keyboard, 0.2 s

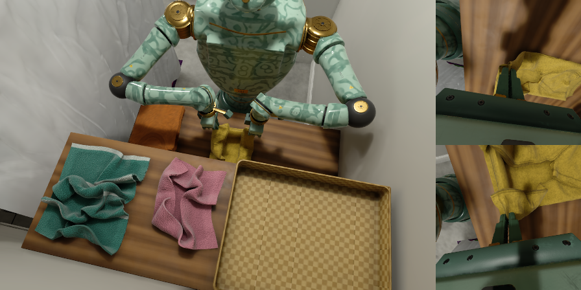R -36 1073 516, 20 98 -4, -17 -1 -99, 5. L 110 1073 489, -10 99 1, -17 -1 -99, 3. Base. Camera 1202, -2 93 37, 100 3 0

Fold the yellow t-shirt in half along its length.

R> d3 f12 w11 z2 L> d2 f13 w13 x3
